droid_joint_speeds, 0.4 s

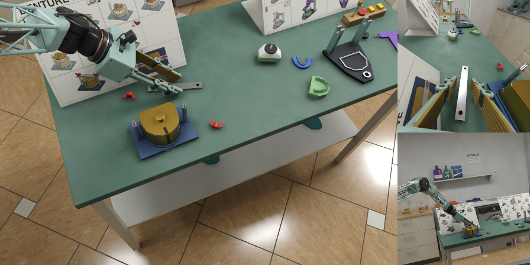R joints -48 74 59 -65 48 113, 947 670 29, 69 -24 -68, -32 -95 0, 46. Torso joints 227. Camera 756 63 832, 21 45 -87, 91 -41 1

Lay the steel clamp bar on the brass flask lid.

[0.00, 0.01, -0.01, 0.01, 0.01, -0.01, 0.93, 0.000]
